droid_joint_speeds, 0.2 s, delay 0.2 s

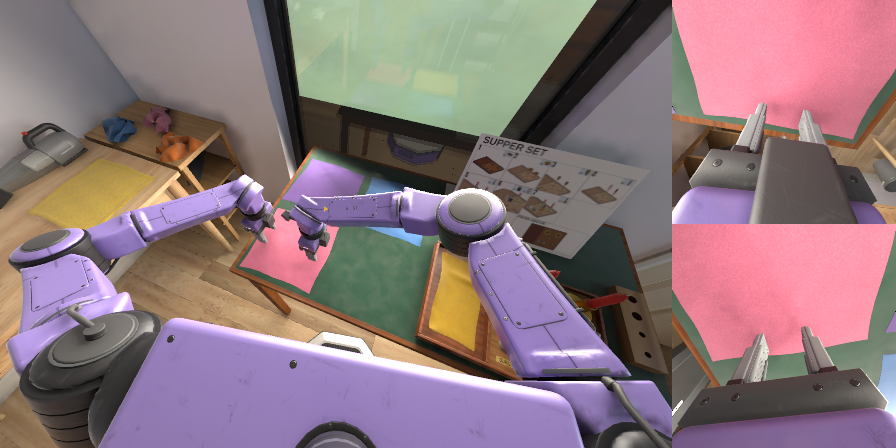R joints 87 -10 65 73 73 77 -18, 416 129 32, 0 0 -100, 98 -19 0, 47. L joints 54 67 104 108 44 91 94, 450 307 30, 1 -1 -100, -98 19 -1, 47. Torso joints 768. Base. Head 10 58. Camera 118 12 690, 52 9 -85, 17 -99 0

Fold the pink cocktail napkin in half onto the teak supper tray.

[-0.07, -0.02, -0.04, -0.05, -0.03, -0.05, 0.02, 0.50, -0.05, -0.03, -0.03, -0.06, -0.01, -0.09, 0.03, 0.50, 0.000, 0.000, 0.000, 0.00, 0.00, 0.00]
